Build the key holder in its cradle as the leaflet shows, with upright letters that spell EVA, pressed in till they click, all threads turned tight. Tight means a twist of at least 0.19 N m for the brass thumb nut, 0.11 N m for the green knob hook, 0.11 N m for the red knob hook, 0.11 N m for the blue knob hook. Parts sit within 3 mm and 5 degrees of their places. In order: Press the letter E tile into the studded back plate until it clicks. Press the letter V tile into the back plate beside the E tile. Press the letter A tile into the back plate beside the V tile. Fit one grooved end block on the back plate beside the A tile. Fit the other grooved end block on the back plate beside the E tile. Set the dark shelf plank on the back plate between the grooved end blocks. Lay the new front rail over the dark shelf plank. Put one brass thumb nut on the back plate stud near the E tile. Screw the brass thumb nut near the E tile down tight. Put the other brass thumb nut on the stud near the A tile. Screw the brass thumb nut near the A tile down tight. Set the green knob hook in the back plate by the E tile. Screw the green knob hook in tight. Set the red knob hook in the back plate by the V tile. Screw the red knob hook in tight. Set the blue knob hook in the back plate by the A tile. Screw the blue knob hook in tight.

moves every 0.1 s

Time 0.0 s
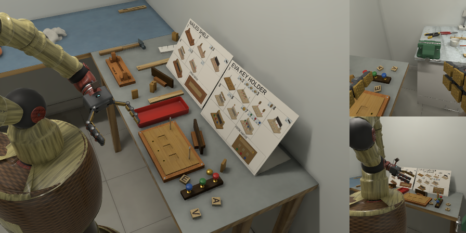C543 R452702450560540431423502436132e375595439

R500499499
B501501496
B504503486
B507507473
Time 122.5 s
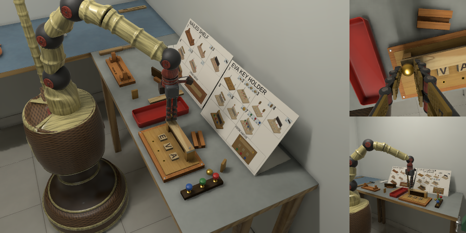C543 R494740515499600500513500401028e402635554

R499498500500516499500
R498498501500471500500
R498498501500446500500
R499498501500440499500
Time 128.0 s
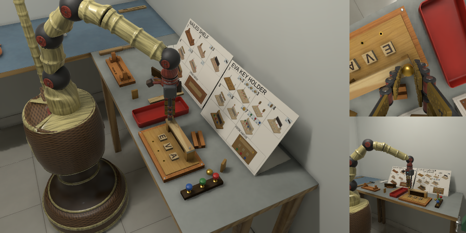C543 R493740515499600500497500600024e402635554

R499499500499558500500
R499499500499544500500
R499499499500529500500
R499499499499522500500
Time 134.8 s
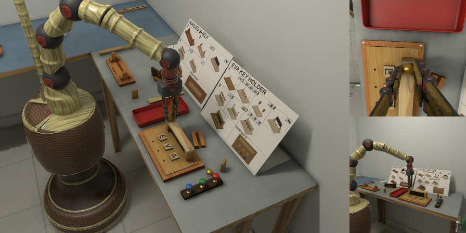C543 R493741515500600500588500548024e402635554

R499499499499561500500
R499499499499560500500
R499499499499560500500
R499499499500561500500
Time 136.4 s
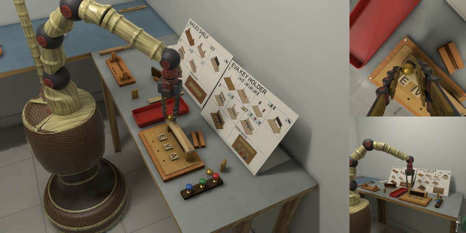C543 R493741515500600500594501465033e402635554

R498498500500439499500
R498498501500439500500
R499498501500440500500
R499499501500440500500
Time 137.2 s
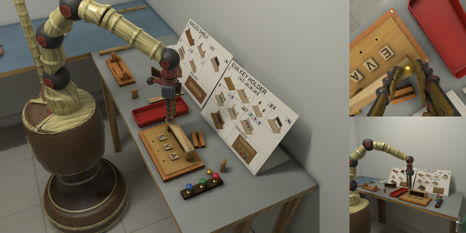C543 R493741515500600500507500600033e402634554

R500498501500439500500
R499498500500439499500
R498498500500440499500
R498498500500440500500
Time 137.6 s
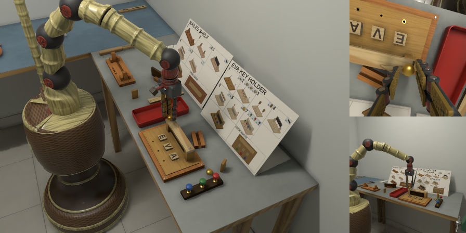C543 R493741515500600500428500569033e402634554

R499498501500440500500
R499499501500440500500
R499498501500440499500
R498498500500439499467
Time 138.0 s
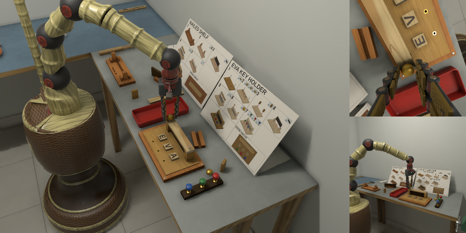C543 R493741515500600500401500489033e402634554

R498498500500439499500
R498498501500444500500
R499498501500464500500
hold
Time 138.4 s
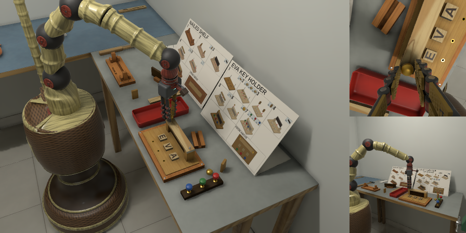C543 R493741515500600500434500425026e402634554

hold
hold
R498498500500500500500
hold
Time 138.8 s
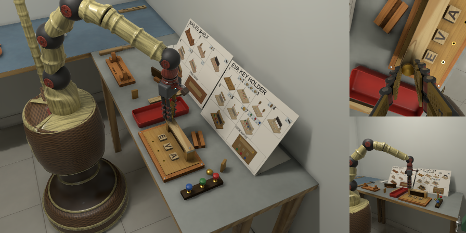C543 R493741515500600500435500424025e402634554

hold
R498499500500525500500
R498499500500549500500
R498499500500560500500
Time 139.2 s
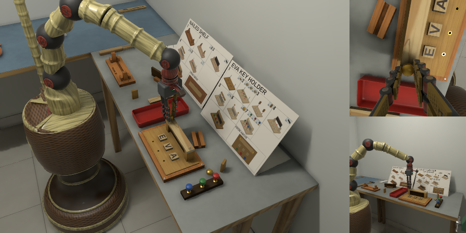C543 R493741515500600500414500449024e402634554

R498499500500560500500
R499499500500560500500
R499499500500560500500
R499499500500561501500
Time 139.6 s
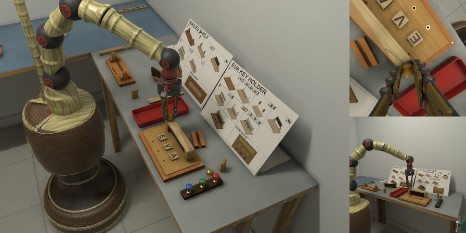C543 R493741515500600500406500533024e402634554

R499499500500561501500
R499499500500560501500
R499499500500560500500
R499499500500560500500
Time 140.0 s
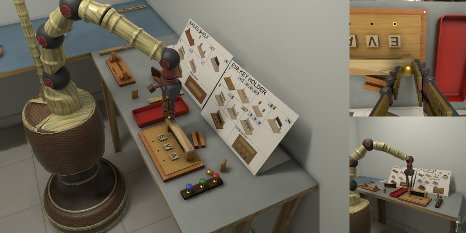C543 R493741515500600500455500589024e402634554

R499499500500558500500
R499499500500545500500
R499499500500530500500
R499499500500521500500
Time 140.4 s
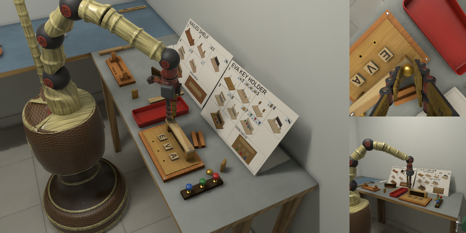C543 R493741515500600500530500595024e402634554

R499499499500520500500
R499499499500520500500
R499499499499522500500
R499499499499536500500
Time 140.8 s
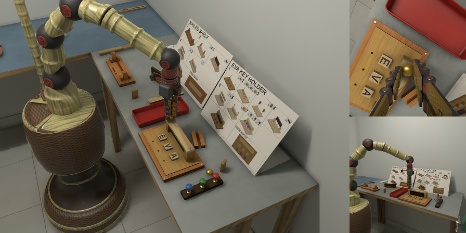C543 R493741515500600501553500585024e402634554

R499499499499551500500
R499499499499558500500
R499499499499560500500
R499499499499560501500
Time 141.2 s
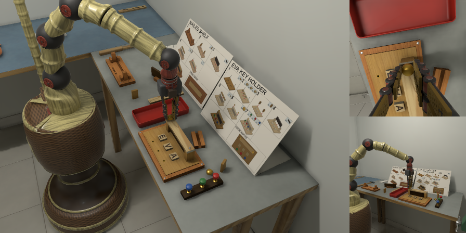C543 R493741515500600500598499517024e402634554

R499499499500560501500
R499499499500561501500
R499499499499561501500
R499499499499560501500
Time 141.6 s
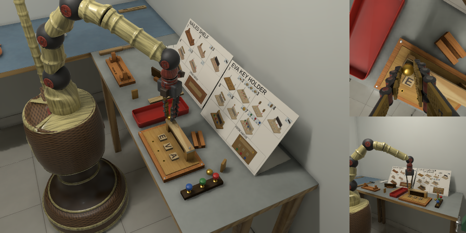C543 R493741515500600500576500435024e402634554

R499499499500560500510
R498499499500560500509
R498499499500553501500
R499499500500512500500
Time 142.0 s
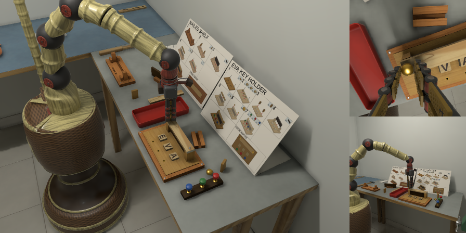C543 R493741515500600501503501400031e402634554

R499498501499468500500
R498497502499444500500
R498497501500440500500
R499498501501439500500
